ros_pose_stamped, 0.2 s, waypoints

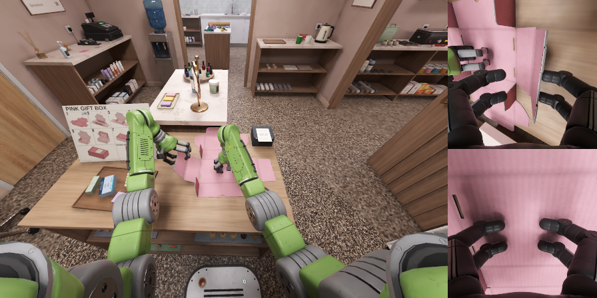R 574 -30 1, 1 0 -100, -1 100 0, 45, tips 18 -30 131, 18 31 131, -18 30 131, -18 -31 131. L 573 187 103, 1 -45 -89, 0 89 -45, 45, tips 18 31 131, 18 -30 131, -18 -30 131, -18 31 131. Base. Camera 111 -1 657, 69 -1 -73, -2 -100 0
right_pose: {position: {x: 0.5736, y: -0.0300, z: 0.0008}, orientation: {x: -0.005, y: 1.000, z: 0.001, w: 0.004}}
right_gripper: {position: 0.0451}
right_thumb: {thumb_x: 0.0177, thumb_y: -0.0305, thumb_z: 0.1307}
right_index: {index_x: 0.0184, index_y: 0.0306, index_z: 0.1305}
right_middle: {middle_x: -0.0184, middle_y: 0.0303, middle_z: 0.1306}
right_ring: {ring_x: -0.0184, ring_y: -0.0309, ring_z: 0.1305}
left_pose: {position: {x: 0.5731, y: 0.1867, z: 0.1026}, orientation: {x: -0.002, y: 0.973, z: -0.231, w: 0.003}}
left_gripper: {position: 0.0452}
left_thumb: {thumb_x: 0.0184, thumb_y: 0.0312, thumb_z: 0.1309}
left_index: {index_x: 0.0184, index_y: -0.0299, index_z: 0.1308}
left_middle: {middle_x: -0.0184, middle_y: -0.0303, middle_z: 0.1307}
left_ring: {ring_x: -0.0184, ring_y: 0.0308, ring_z: 0.1308}
base: {forward: 0.0000, left: 0.0000, turn_left: 0.000}

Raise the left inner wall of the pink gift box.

right_pose: {position: {x: 0.5720, y: -0.0307, z: -0.0086}, orientation: {x: -0.005, y: 1.000, z: -0.001, w: 0.002}}
right_gripper: {position: 0.0550}
right_thumb: {thumb_x: 0.0187, thumb_y: -0.0314, thumb_z: 0.1317}
right_index: {index_x: 0.0184, index_y: 0.0395, index_z: 0.1345}
right_middle: {middle_x: -0.0184, middle_y: 0.0310, middle_z: 0.1307}
right_ring: {ring_x: -0.0184, ring_y: -0.0315, ring_z: 0.1323}
left_pose: {position: {x: 0.5745, y: 0.1552, z: 0.1268}, orientation: {x: -0.002, y: 0.973, z: -0.232, w: 0.000}}
left_thumb: {thumb_x: 0.0184, thumb_y: 0.0305, thumb_z: 0.1305}
left_index: {index_x: 0.0184, index_y: -0.0294, index_z: 0.1305}
left_middle: {middle_x: -0.0184, middle_y: -0.0303, middle_z: 0.1306}
left_ring: {ring_x: -0.0184, ring_y: 0.0302, ring_z: 0.1304}
base: {forward: 0.0000, left: -0.0001, turn_left: 0.000}
